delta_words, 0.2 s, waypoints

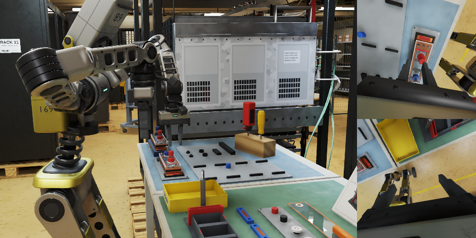R -94 194 944, 0 100 0, 3 0 -100, 110. L -19 315 1277, 1 100 0, -98 1 -18, 28. Base. Camera 424, 0 17 98, 100 2 0

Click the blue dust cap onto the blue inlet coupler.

R right 0 L right 51 away 4 tipaway 0 open 5 B500500500
